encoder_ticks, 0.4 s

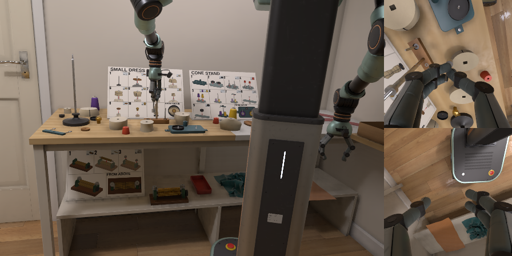R joints -43 2 98 2 -54 -90, 112 -245 767, 0 0 -100, 0 100 0, 59, tips 0 -39 145, 12 38 146, -12 38 146. L joints -25 58 87 59 -63 -8, 297 549 907, 0 0 -100, -100 9 0, 0, tips 0 6 144, 12 -2 144, -12 -8 146. Torso joints 914. Base. Camera -1032 174 1151, 95 13 -27, 15 -99 6
1557,2066,3158,2065,1429,1026,59,0,-39,145,12,38,146,-12,38,146,1758,2711,3042,2725,1328,1963,0,0,6,144,12,-2,144,-12,-8,146,914,0,0,2048

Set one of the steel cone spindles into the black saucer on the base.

1557,2066,3158,2065,1429,1026,60,0,-39,145,12,38,146,-12,38,146,1792,2652,3059,2659,1286,2324,0,0,-1,141,12,0,143,-12,2,142,914,0,0,2048
